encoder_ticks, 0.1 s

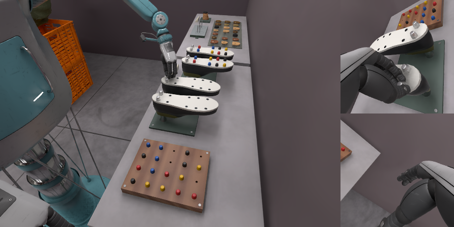R joints 29 34 -29 137 24 -107 46, 407 -196 240, 0 0 -100, 100 0 0, 96, tips 15 -12 123, 21 106 124, 4 106 125. L joints 25 91 -58 91 138 -33 -78, 355 494 119, 0 0 -100, -75 66 0, 7, tips 21 -36 124, 23 -59 125, 6 -58 124. Torso joints 401. Base. Camera 627 -218 586, -26 68 -68, 94 34 -1
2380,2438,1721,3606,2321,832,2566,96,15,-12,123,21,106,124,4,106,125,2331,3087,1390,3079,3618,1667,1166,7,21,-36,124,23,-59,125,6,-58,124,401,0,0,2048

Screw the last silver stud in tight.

2379,2439,1722,3606,2322,832,2566,96,15,-12,123,21,106,124,4,106,125,2360,3038,1417,3002,3590,1513,1051,0,12,-53,117,22,-50,122,6,-52,122,401,0,0,2048
